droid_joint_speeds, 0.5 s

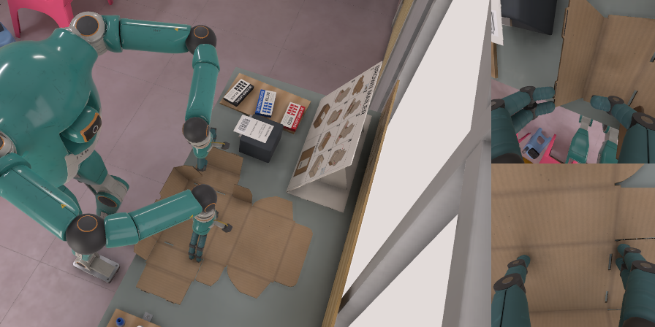R joints 99 41 -85 75 91 -76 145, 565 -98 16, 1 0 -100, -1 -100 0, 126, tips 0 -75 145, 12 74 146, -12 74 146. L joints 98 47 -80 101 -97 99 -6, 464 151 55, 0 32 -95, 16 -94 -31, 47, tips 0 32 129, 12 -32 128, -12 -32 129. Torso joints 444. Base. Camera 813 -632 1358, -14 52 -84, 93 36 6

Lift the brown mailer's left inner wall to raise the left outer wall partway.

[0.00, 0.00, 0.00, 0.01, 0.00, 0.00, 0.01, 0.07, 0.000, 0.000, 0.000, 0.000, 0.000, 0.000, 0.000, 0.000, 0.003, -0.28, 0.52, 0.25, 0.23, 0.12, -0.48, -0.58, 0.69, 0.000, 0.000, 0.000, 0.000, -0.003, 0.003, 0.000, -0.014, 0.005, 0.000, 0.000, 0.000, 0.000]
